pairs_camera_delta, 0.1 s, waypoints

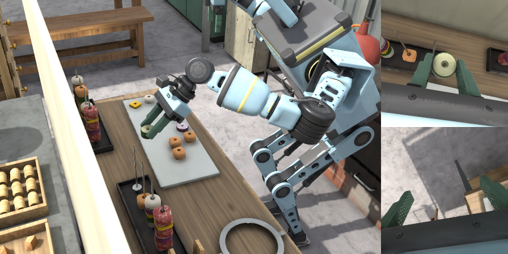R 95 -417 1606, -2 81 59, 20 58 -79, 110. L -112 6 1071, -66 72 19, -40 -56 73, 38. Base. Camera 848, 2 -81 -59

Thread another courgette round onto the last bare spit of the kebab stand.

R: position x=-1 y=-1 z=+1 | L: position x=+0 y=+8 z=-24 rotation rx=-0.1 ry=-0.1 rz=+0.0 grip=-1 | base forward=+0 left=+0 turn_left=+0.0
